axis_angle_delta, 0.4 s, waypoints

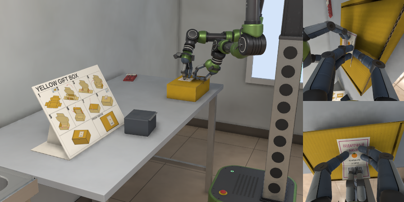R 442 -17 98, 2 0 -100, -6 -100 0, 23, tips 0 -19 143, 12 19 145, -12 24 144. L 377 -14 106, 80 -4 -60, -61 -3 -80, 0, tips 0 6 144, 12 -8 147, -12 -10 147. Base. Camera -177 1975 632, 37 -88 -31, -92 -39 0

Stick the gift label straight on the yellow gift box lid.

right position: -0.1 -0.2 -0.9; rotation: 0.96 -0.14 0.26 0.2; gripper: 1.2; thumb: 0.0 0.4 -0.1; index: 0.0 -0.3 0.0; middle: 0.0 -0.8 0.0
left position: 0.4 0.5 0.5; rotation: -0.80 0.04 0.59 20.1; gripper: 2.0; thumb: 0.0 1.6 0.0; index: 0.0 -1.3 0.0; middle: 0.0 -1.2 0.0
